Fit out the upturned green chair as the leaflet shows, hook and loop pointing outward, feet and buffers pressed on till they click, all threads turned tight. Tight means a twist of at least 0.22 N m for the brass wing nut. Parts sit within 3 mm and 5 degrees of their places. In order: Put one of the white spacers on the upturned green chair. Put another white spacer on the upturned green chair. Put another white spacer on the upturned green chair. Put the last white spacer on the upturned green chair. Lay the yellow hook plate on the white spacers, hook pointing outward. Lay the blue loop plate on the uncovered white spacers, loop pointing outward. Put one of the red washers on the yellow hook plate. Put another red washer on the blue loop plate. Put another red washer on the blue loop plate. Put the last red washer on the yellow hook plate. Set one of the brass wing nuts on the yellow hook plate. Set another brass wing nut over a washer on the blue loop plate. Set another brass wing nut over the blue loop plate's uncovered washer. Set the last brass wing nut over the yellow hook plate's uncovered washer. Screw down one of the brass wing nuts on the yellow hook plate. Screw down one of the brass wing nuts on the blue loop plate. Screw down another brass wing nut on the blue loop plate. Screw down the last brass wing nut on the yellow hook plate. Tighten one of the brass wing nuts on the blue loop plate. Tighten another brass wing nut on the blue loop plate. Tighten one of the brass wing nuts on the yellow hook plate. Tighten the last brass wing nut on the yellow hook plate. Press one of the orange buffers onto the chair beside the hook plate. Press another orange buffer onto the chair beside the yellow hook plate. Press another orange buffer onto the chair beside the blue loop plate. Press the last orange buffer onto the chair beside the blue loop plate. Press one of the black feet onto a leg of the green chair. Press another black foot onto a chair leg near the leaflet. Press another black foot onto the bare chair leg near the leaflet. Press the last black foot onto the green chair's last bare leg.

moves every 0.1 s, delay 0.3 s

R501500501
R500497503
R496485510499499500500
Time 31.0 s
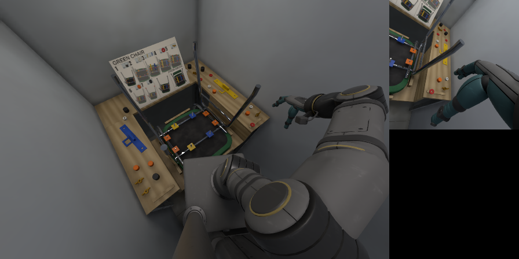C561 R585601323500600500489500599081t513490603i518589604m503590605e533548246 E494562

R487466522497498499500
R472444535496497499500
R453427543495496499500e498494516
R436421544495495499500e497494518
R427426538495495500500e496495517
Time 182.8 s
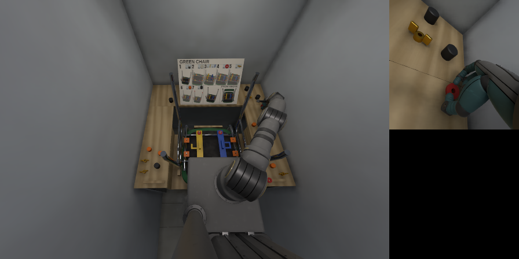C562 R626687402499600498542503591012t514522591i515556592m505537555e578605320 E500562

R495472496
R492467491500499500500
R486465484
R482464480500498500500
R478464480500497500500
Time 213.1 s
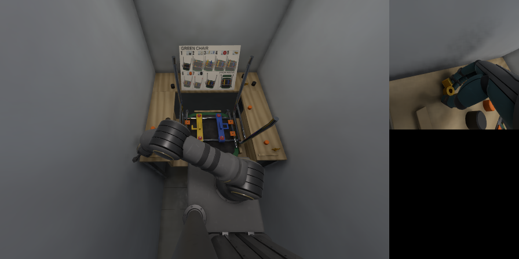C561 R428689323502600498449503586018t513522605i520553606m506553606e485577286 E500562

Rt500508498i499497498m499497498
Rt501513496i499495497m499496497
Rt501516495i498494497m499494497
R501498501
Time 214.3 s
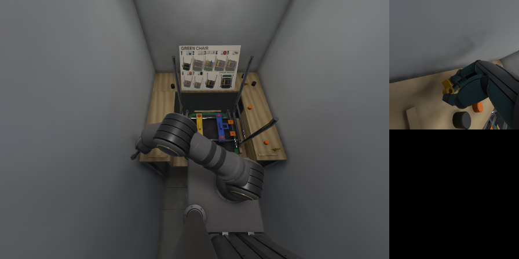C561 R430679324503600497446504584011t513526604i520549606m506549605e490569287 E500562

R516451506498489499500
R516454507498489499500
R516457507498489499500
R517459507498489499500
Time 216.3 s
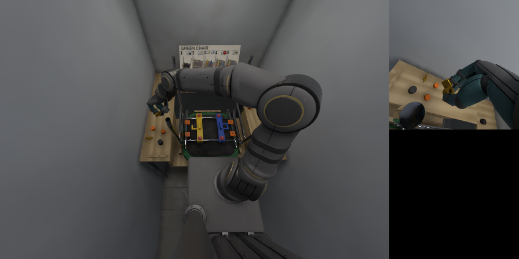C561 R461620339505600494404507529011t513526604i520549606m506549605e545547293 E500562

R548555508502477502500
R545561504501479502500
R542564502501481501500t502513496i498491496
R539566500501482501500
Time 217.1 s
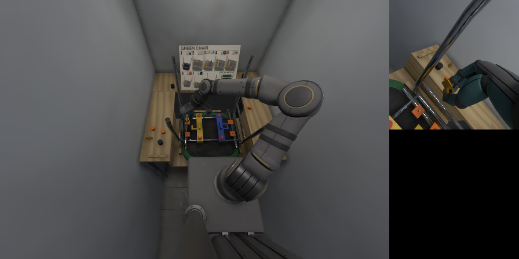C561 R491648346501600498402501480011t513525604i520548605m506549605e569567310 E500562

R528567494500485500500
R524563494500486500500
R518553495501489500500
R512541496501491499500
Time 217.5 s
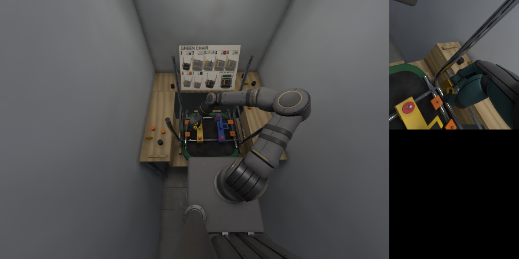C561 R501669345501600499407500463011t513525604i520548605m505549605e574580316 E500562

R507525498
R503513499500497499500
hold
hold
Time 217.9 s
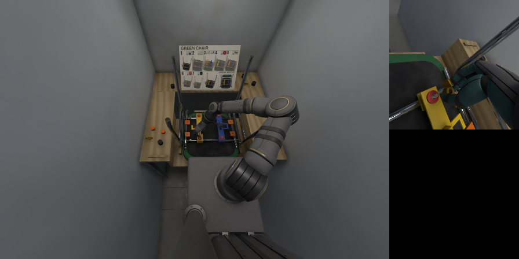C561 R508687344501600499413500451011t513525604i520548605m505549605e575592320 E500562

hold
hold
R501501499503500501500
R501503497506500501500
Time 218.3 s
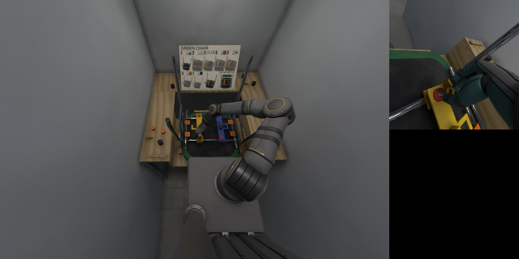C561 R508691344502600499414501449011t513525604i520548605m505549605e575594321 E500562

R501504497
R500504498504500501500t502514496i499492497m499494497
R500504500
R500504500
R500505500
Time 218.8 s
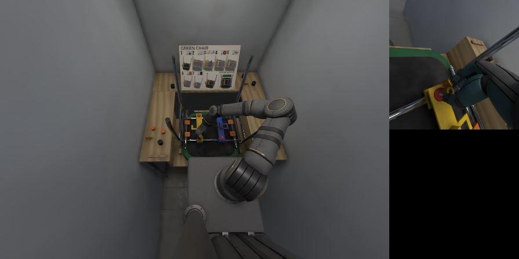C561 R509692343501600503414502449011t513525604i520548605m505549605e575594320 E500562

R500506500
hold
hold
hold
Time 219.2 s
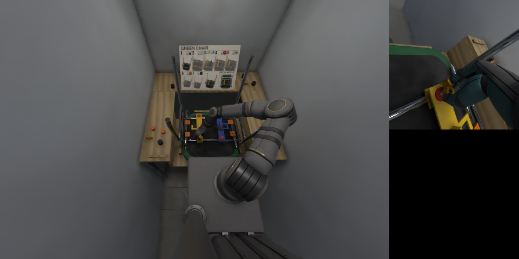C561 R508693343500600505414503449010t513525604i520548605m505549605e576594320 E500562

hold
R500502500498500498500
R499503500497500496500
R499504500496500496500
R500504500498501497500
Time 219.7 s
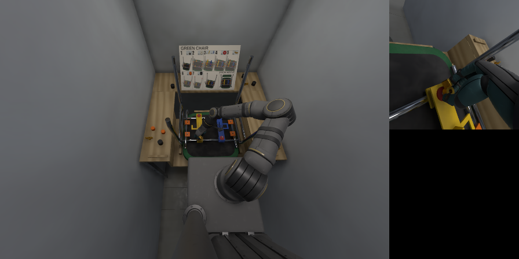C561 R508694343500600505414503449010t513525604i520548605m505549605e575595320 E500562

R500503500499508499500
R500501500500515499500
R500501501500522499500m500495499
R500501501500524499500
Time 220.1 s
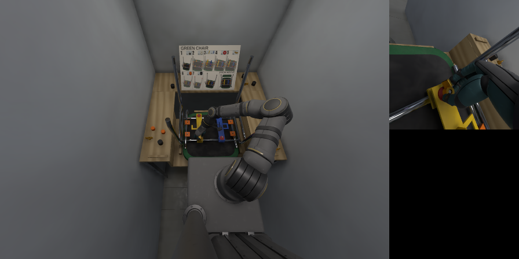C561 R508696343504600502414504449011t513525604i520548605m505548605e573595322 E500562

R500501501499526499500
R500501501500525499500
R500500500500519500500
R500500500500511500500t503511497i498495498m500496498
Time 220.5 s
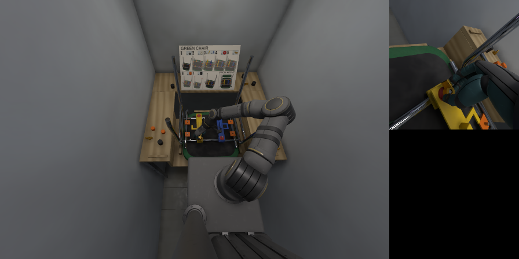C561 R508696343505600501406505465010t512525604i520547605m505548605e574593321 E500562

Rt501504499i499498499m500499499
Rt500499500i500501500m500501500
Rt500499500m500501500
Rt500498500i500502500m500502500
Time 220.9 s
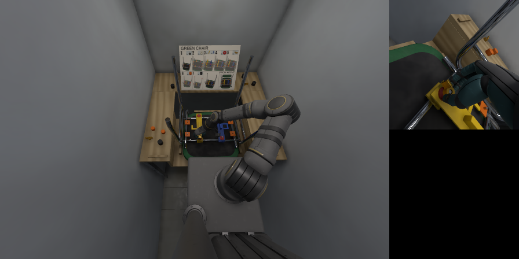C561 R508696343506600499401505486010t512525604i520547605m505548605e574590320 E500562

Rt500498500i500503500m500503500
Rt501495500i500508500m500508500
Rt501492500i500513500m500511500
Rt501495500i500510500
Rt501498500
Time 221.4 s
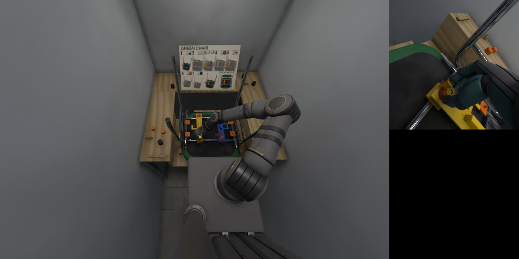C561 R508696343506600499401505488016t511522604i520550605m505551605e574590320 E500562

Rm501502500
hold
hold
hold
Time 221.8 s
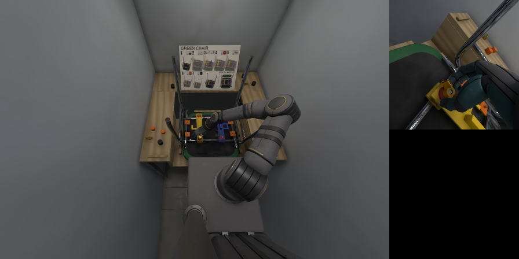C561 R508696343506600499401505488033t512516605i520561605m505561605e574590320 E500562

R498489501500499500500t500499500i500501500m500501500
R493477503500497500500
R481465506500493500500m500501500
R469458508501489501500
R455459510501484501500
R445462510501481501500
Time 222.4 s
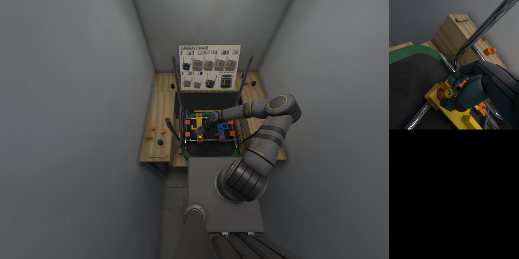C561 R507693343506600499401505487034t513516605i520562605m506562605e574588319 E500562

R437469509501478501500
R432475508501477502500
R431482506501476502500
R430489503501475502500
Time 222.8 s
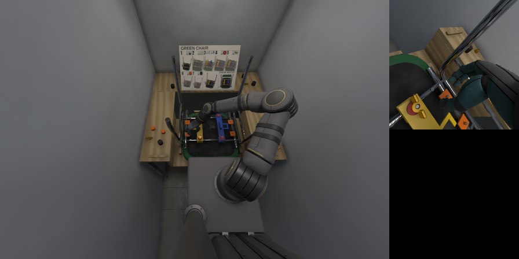C561 R496681346505600501404505473034t513516605i520563605m506563605e567583321 E500562

R431496497501475502500
R431501492501475503500
R432502486502475504500
R432501483502475505500
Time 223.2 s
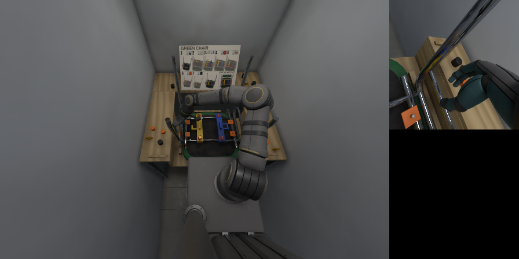C561 R474674348503600503414504449034t513516605i520563605m506563605e552587328 E500562

R433499480502475505500
R435499479502476505500
R441501480502477505500
R450506483502480505500
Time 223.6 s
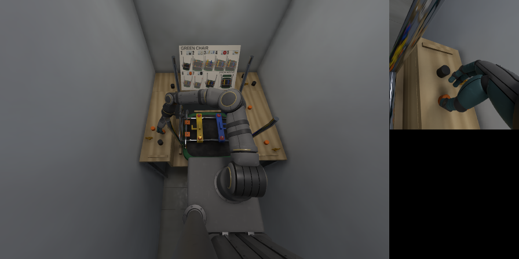C561 R452675345499600504431502427034t513516605i520563605m506563605e532596331 E500562

R465512488502484504500
R479515492502489503500
R490512496
hold
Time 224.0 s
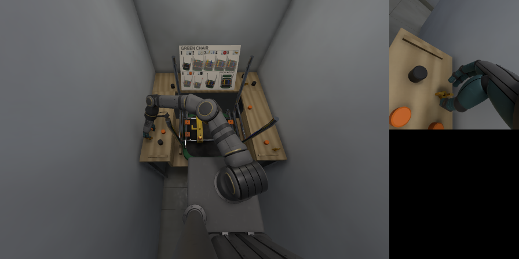C561 R433675339493600505452501412034t513516605i520563605m506563605e512605326 E500562

R499502500500499501500
hold
hold
hold
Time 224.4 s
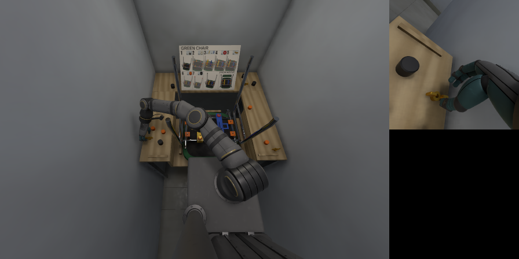C561 R427679337490599505461501408034t513516605i520563605m506563605e504610322 E500562

R501507502
R502514503
R502520503
R501522502
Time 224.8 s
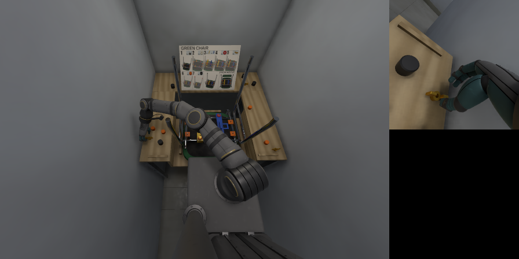C561 R427679337489599505461501408034t513516605i520563605m506563605e504610322 E500562

R501519501
R501516500t500503500i500498500m500497500
R501510500t500505500i500495500m500495500
R501506500t500505500m500495500
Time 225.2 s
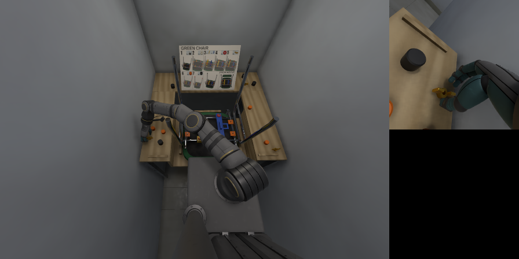C561 R427685338489599505461500408034t513516605i520563605m506563605e502614320 E500562

Rt500505500i500496500m500495500
Rt500504500i500496500m500495500
Rt500504500i500495500m500495500
Rt500504500m500494500
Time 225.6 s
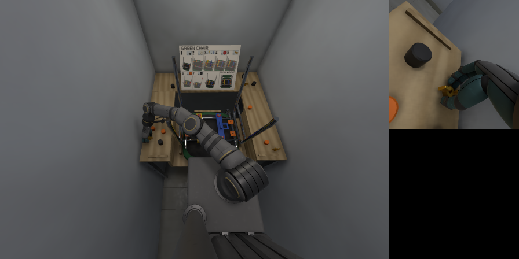C561 R427689338489599505461500408026t513520605i520558605m506558605e501617319 E500562

Rt500504500i499495500m500494500
Rt500505500i499495500m500494500
Rt499500500i500495500m500499500
Ri500494500
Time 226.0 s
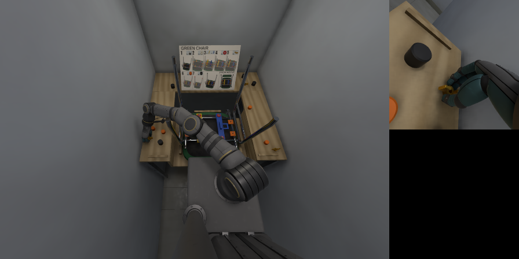C561 R427689338489599505461500408016t513524605i521555605m506552606e501618319 E500562

Rt500500499i500496500
Rt501509498i499498499m499495498
R502499501501501500500t502515496i499496498m499492497
R503491502500502500500t502518495i499494497m499491496
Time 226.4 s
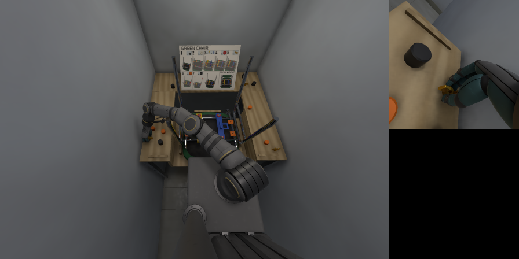C561 R427689338489599505461500408014t512524605i520550606m506551606e501617319 E500562

R507481505500504500500t501516495
R516473509499509499500t500514496
R527470514499515497500t500510497i499496498m500494497e544469526
R536473518499520495500i499496499
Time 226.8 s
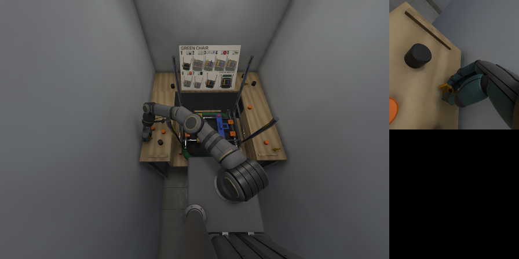C561 R427688338489599505460501408011t514527604i520550605m505550606e502617319 E500562

R540476520499523495500t500511497
R542481519500525494500t500512496i499495498m500493497
R542486518500526494500t500514496i498494498m500492497
R542489517500526494500
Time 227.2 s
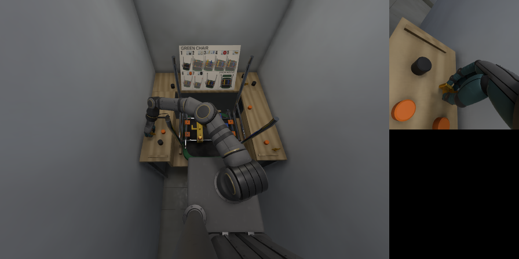C561 R435679343493600506446502416011t514526605i520550605m505550605e513608327 E500562

R541491516500525495500
R540493514501525495500i499493498
R538494512502525495500t500514495
R536496509503526495500
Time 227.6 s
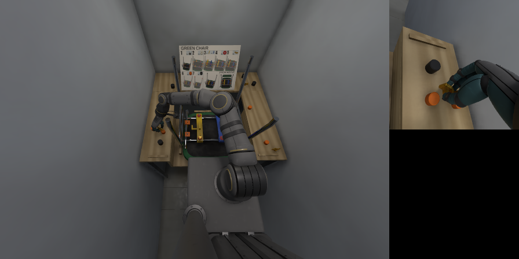C561 R448675348502600507425506434011t514527605i520551605m506550606e527597331 E500562

R534497506504526495500
R533499502505526496500
R533500499505525496500
R533501496506525497500
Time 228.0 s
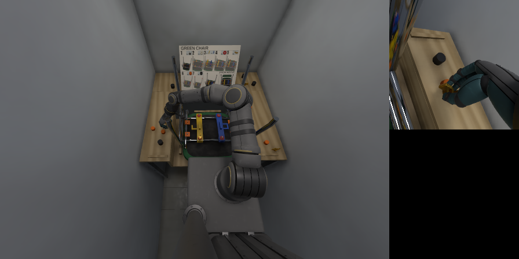C561 R460673352509599508410512458011t513527604i520550605m506550606e538588330 E500562

R535502494506525498500
R537504492506525499500
R540505490506525500500
R545506489506526501500
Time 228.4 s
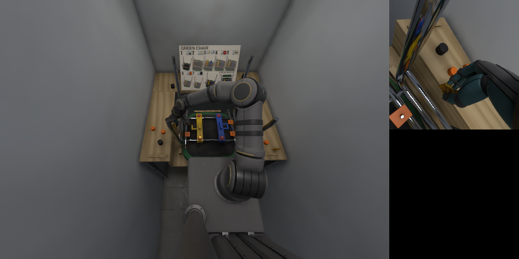C561 R470674352516598511403517485011t513527604i520550605m506550606e542576325 E500562

R549507489505526502500
R556508490504526503500
R560508491504526504500
R566509492503526504500
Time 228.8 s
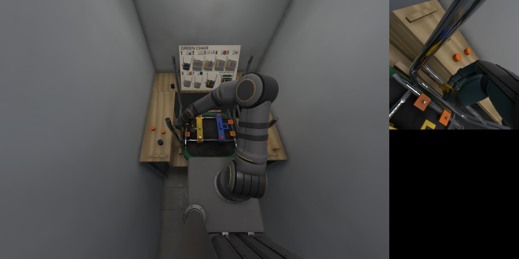C561 R483675349519597512402517513011t513527604i520550605m506550606e541565317 E500562

R570509493502526505500
R573510494501525505500
R575512494500525505500
R575514495499525505500t499514496m499491496
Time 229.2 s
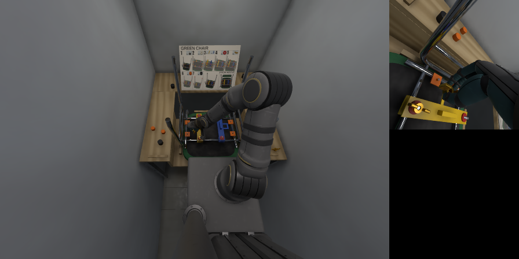C561 R502678346518598511409512541011t513527604i520550605m506550606e543559311 E500562

R574515495499525505500
R569518496499525505500
R562520496499523504500
R547521497499519503500
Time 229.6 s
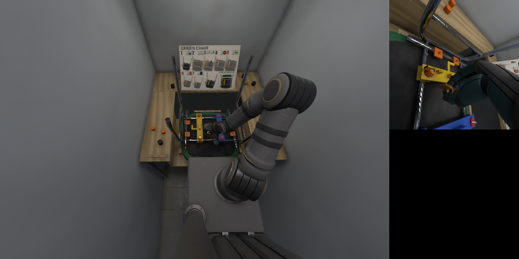C561 R525682345514599507423507564011t513527605i520550605m505550606e556559309 E500562

R532520499499515502500
R517514499
R508508500
hold
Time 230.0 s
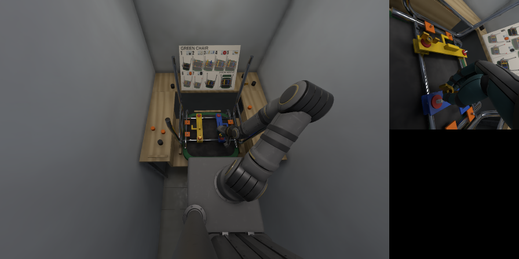C561 R543688343511599502441504580011t513527605i520550605m505550606e569564307 E500562

hold
hold
hold
hold
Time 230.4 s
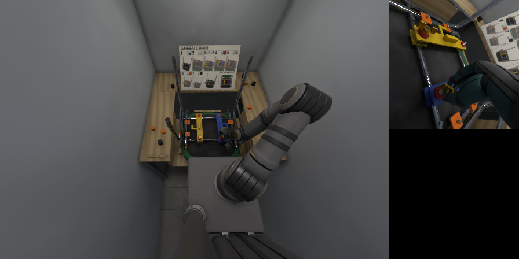C561 R546691343510599501446505584011t513527605i520550605m505550606e571567308 E500562

hold
R499500500
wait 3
R500500502501500500500
R500500503502500499500
R500501503
hold
R500502501
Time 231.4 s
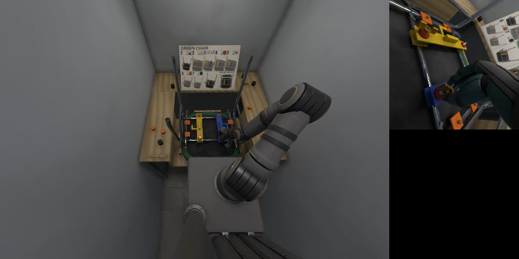C561 R546691343510599501445504584011t513527605i520550605m505550606e571567309 E500562

R500502500
R500504500
R500504500
R500505500
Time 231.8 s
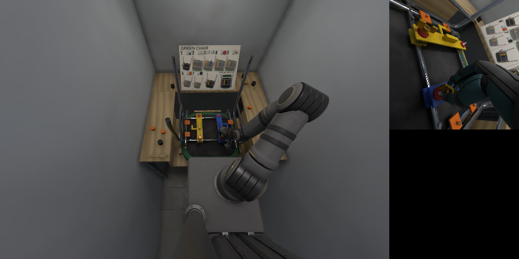C561 R546692344511599503445504584011t513527605i520550605m505550606e571568310 E500562

R500506500
hold
hold
hold
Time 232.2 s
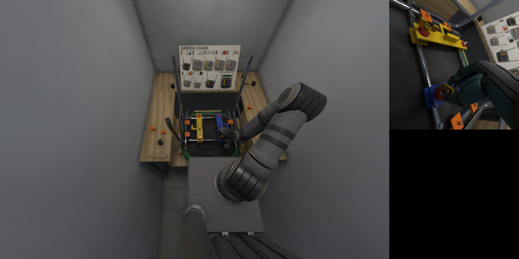C561 R546693344511599503445504584011t513527605i520550605m505550606e571569311 E500562

hold
R500502501501501502500
R500503501501501503500
R500504500
R500504500500501502500
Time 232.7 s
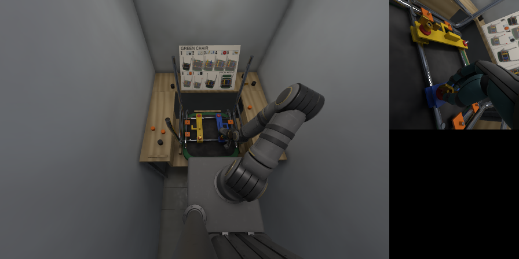C561 R546694344511599503445504584011t512526605i520550605m505550606e571570311 E500562

R500503500500507501500
R499501501500515500500
R499501501500521500500
R500501501499524499500
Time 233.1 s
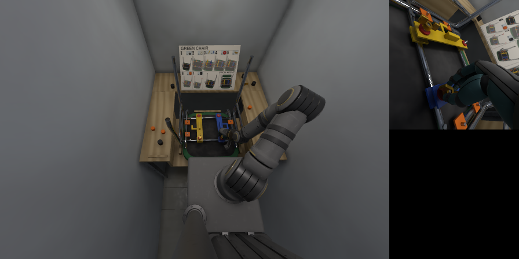C561 R546696344509600504446501584010t512526605i520549605m505550606e573572311 E500562

R500501501499525499500
R501501501499525499500t504515496i499497499
R501500500500519499500
R501500500500511499500t503511497i499498499m500493497
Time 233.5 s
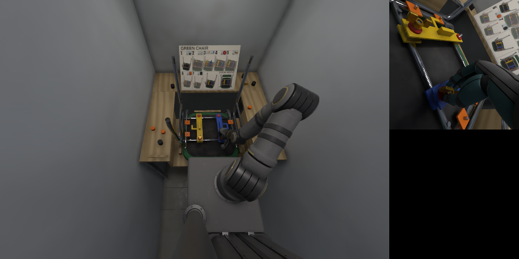C561 R545696344509600502462501593010t510526605i520548605m505549606e569572314 E500562

Rt500504499i500499500m500498499
R500500500t499499500i500499500m500501500
Rt499499500i500501500m500501500
Rt499498500i500501500m500502500
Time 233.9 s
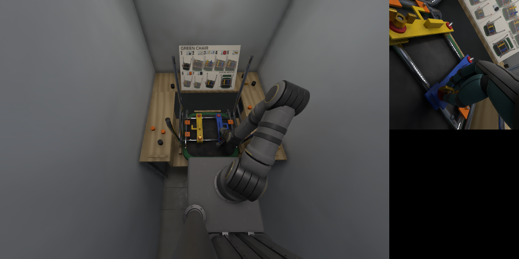C561 R546696344510600500483502599011t511526605i519549605m505550606e565572316 E500562

Rt500498500i500502500m500502500
Rt500494500i500506500m500507500
Rt502492500i500513500m500512499
Rt502494499i500511500m500509499
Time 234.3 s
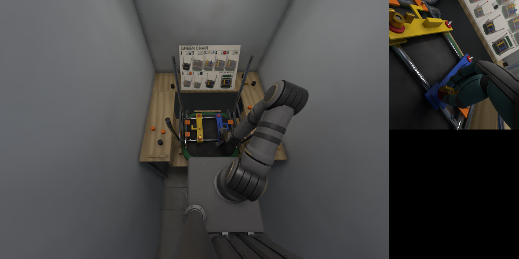C561 R545696344510599499485502599015t510524605i520550605m505552606e564572316 E500562

Ri500507500m500504499
Rt501499500
Rt501500500
hold
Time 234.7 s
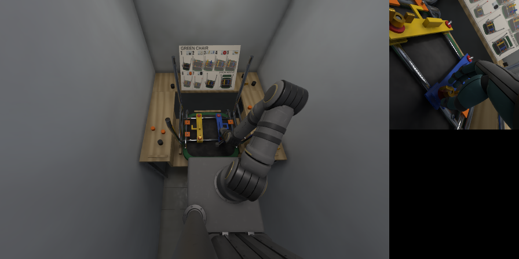C561 R545696344510599499485502599032t511517605i520561605m505562605e564572317 E500562

hold
R501490502
R502480506
R507470515498499501500
R509468522497498501500
R501474520497498502500
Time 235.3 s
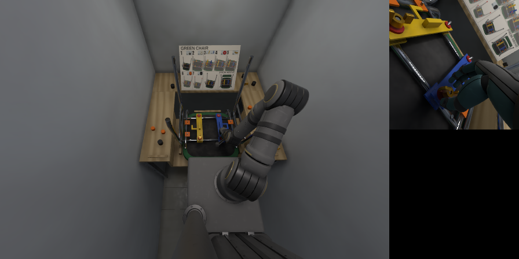C561 R546694344510599499484502599033t512517604i520562605m505562605e564571316 E500562

R489484514499499502500
R488492508501501501500
R493495505503501498500
R499497503
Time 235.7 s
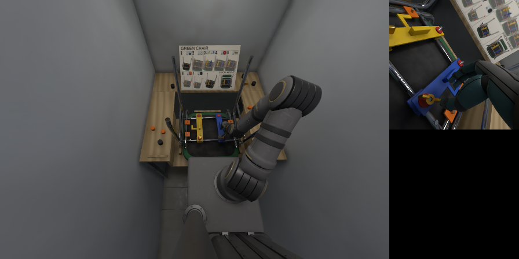C561 R547686350509600497483505598033t512517604i520562605m505562605e562562310 E500562

hold
hold
R501500500
hold
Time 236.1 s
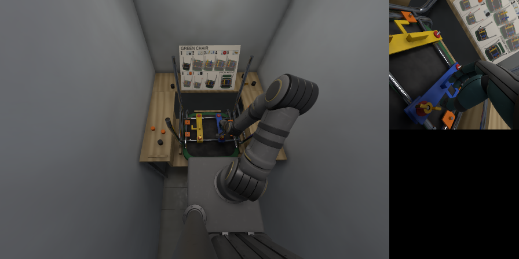C561 R544684352510600499484502599033t512517604i520562605m505562605e559561310 E500562

hold
R501500500500501500500
hold
Rt500497501i499504501m500497499
Rt500489502i498513502m499486490
Rt500480500i496521500m500476473
Rt500477498i495522498m500479464
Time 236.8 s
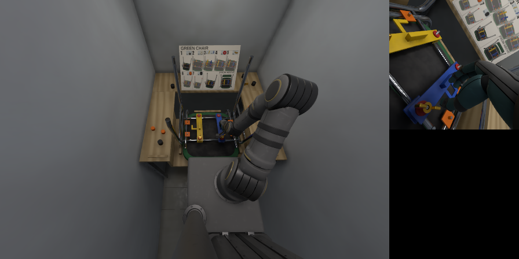C561 R545684352510599499484502599033t512517604i520562605m505562605e558561310 E500562

Rt501482497i495515497m501489469
hold
Rm500499493
Rm500500497
